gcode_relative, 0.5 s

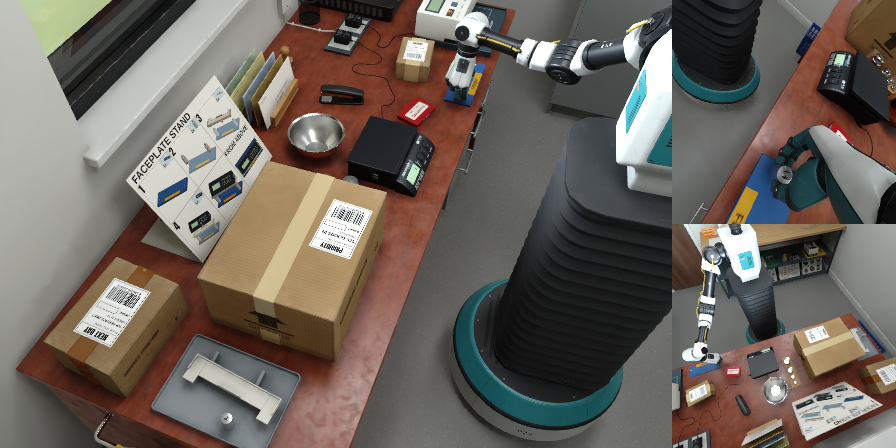R 425 -498 46, -6 -34 -94, 16 93 -34, 20, tips 15 27 124, 24 61 125, 6 64 125, -10 40 60, -21 40 54. Base. Camera 399 1060 1284, 17 -59 -79, -96 -28 -1

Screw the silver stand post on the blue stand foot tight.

G91 G1 X1.7 Y-2.2 Z0.2 A0.4 B0.0 C-57.3 S5.2
M100 (thumb) 0.5 5.4 -2.0
M100 (index) 0.1 -2.7 -0.9
M100 (middle) 0.1 -2.6 -0.9
M100 (ring) 0.1 0.9 -2.5
M100 (little) -0.4 1.6 -2.6
